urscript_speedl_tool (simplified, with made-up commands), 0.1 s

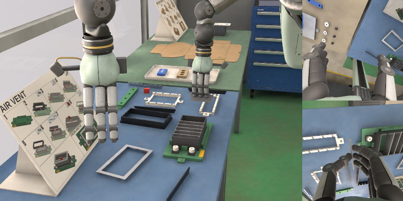R 184 571 1443, -4 99 -14, -27 -15 -95, 0, tips 0 -10 145, 23 7 147, 0 7 146, -23 7 146. L -107 354 757, 0 100 -1, -6 1 100, 126, tips 0 76 145, 23 -74 147, 0 -74 147, -23 -74 147. Base. Camera 679, -1 38 92, 100 2 0

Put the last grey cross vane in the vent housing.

right: speedl(in_tool([-0.014, 0.223, 0.025, 0.00, 0.00, 0.00]), a=5)
right: rq_move(255)
right: set_thumb([0.000, 0.000, 0.000])
right: set_index([0.000, 0.000, 0.000])
right: set_middle([0.000, 0.000, 0.000])
right: set_ring([0.000, 0.000, 0.000])
left: speedl(in_tool([0.000, 0.000, 0.000, 0.00, 0.00, 0.00]), a=5)
left: rq_move(0)
left: set_thumb([0.000, 0.000, 0.000])
left: set_index([0.000, 0.000, 0.000])
left: set_middle([0.000, 0.000, 0.000])
left: set_ring([0.000, 0.000, 0.000])
set_base([0.000, 0.000, 0.00])
